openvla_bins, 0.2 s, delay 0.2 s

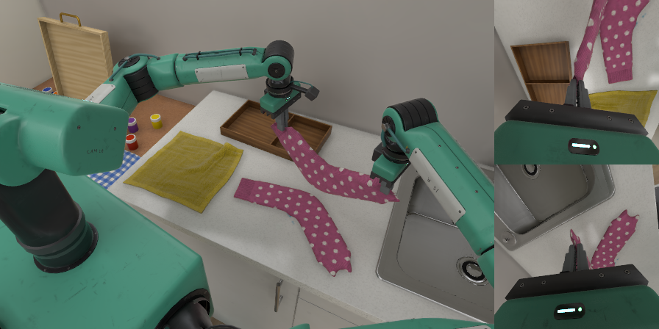R 322 52 767, 13 64 76, -70 60 -38, 3. L 100 -111 938, 13 64 76, -70 60 -39, 3. Base. Camera 757, -3 -71 -71

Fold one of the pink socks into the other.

116 143 133 136 134 124 12 120 142 133 134 133 123 0 128 128 128
